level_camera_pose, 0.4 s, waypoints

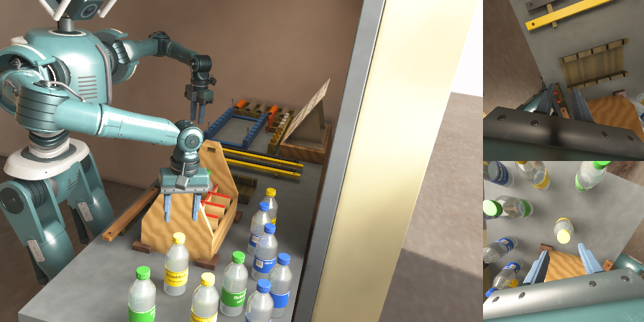R -82 565 930, 0 100 0, -96 0 -27, 56. L -106 533 1579, 0 100 0, 72 0 -70, 32. Base. Camera 1539, 5 40 92, 99 -12 0
R480641483500600500404500473056 L474633645500600500572500430032 B500500500

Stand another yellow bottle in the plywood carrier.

R480648479500600500404500473056
